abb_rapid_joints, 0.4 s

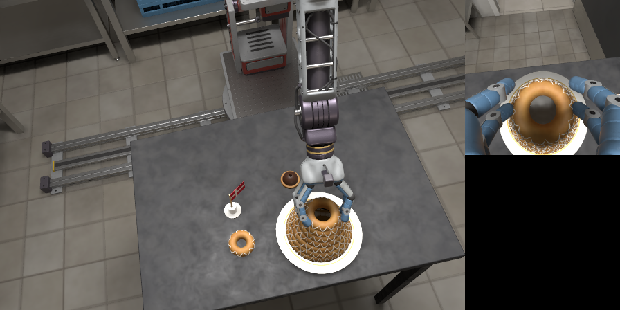R joints 5 55 99 1 -15 89, 903 -63 153, 65 -6 -76, -9 -100 0, 66, tips 18 -41 147, 18 41 146, -18 47 147, -18 -47 147. Torso joints 571. Camera 1222 -245 1075, -49 0 -87, 18 98 -10
MoveAbsJ [4.8,54.6,99.5,0.9,-14.5,89.1], vmax, fine, tool0;
g_MoveTo 65.8;
Set_thumb [18.5,-41.2,146.6];
Set_index [18.4,40.6,146.5];
Set_middle [-18.4,46.5,146.8];
Set_ring [-18.4,-46.6,146.6];
Set_torso [570.8];

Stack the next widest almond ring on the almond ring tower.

MoveAbsJ [4.8,54.6,99.5,1.0,-14.6,89.0], vmax, fine, tool0;
g_MoveTo 98.5;
Set_thumb [18.5,-58.5,146.7];
Set_index [18.4,59.3,146.6];
Set_middle [-18.4,60.7,146.3];
Set_ring [-18.4,-61.4,146.7];
